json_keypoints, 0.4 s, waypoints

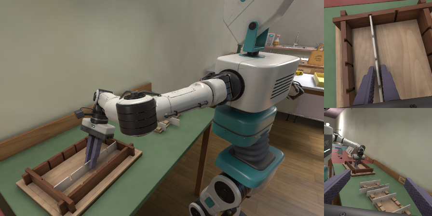R 325 -237 325, 23 97 -7, 97 -23 3, 128. L 289 628 49, -16 39 -91, 93 38 0, 16. Base. Camera -266 721 538, 70 -56 -44, -61 -79 2
{"right": {"points": [296.9, -353.1, 333.3, 252.8, -219.6, 322.6, 396.7, -253.7, 327.2]}, "left": {"points": [308.2, 580.3, 157.8, 305.7, 634.3, 49.2, 272.6, 620.8, 49.2]}, "base": [0.0, 0.0, 0.000]}

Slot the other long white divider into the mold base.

{"right": {"points": [296.9, -353.1, 333.2, 252.8, -219.7, 322.5, 396.7, -253.7, 327.2]}, "left": {"points": [310.1, 574.4, 203.5, 308.7, 628.4, 94.9, 275.3, 615.6, 94.8]}}
